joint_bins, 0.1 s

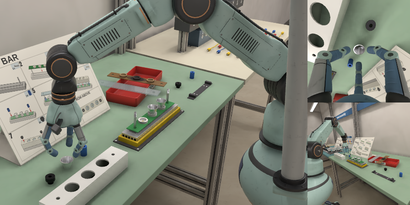R joints -39 42 73 -7 58 43, 457 383 65, 1 0 -100, 100 -2 1, 47, tips 0 -32 146, 28 16 146, -27 16 147. Torso joints 256. Base. Camera -145 1024 647, 42 -79 -45, -87 -49 5

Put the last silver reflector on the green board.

128 128 128 128 128 128 85 128 128 128 128 128 128 128 128 128 128 128 128 128
